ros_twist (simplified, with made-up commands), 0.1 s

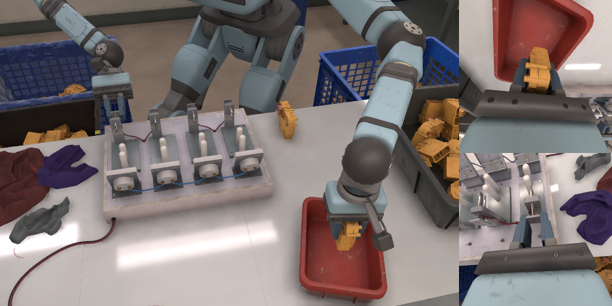R 634 73 114, 61 62 -50, 71 -70 0, 19. L 659 696 123, 1 -1 -100, 56 -83 1, 29. Camera 1174 775 753, -61 -40 -68, -55 84 0

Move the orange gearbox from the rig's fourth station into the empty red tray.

right_twist: {linear: {x: 0.000, y: -0.001, z: 0.000}, angular: {x: 0.00, y: 0.00, z: 0.00}}
right_gripper: {position: 0.014}
left_twist: {linear: {x: 0.008, y: -0.005, z: -0.014}, angular: {x: 0.00, y: 0.00, z: 0.00}}
left_gripper: {position: 0.000}
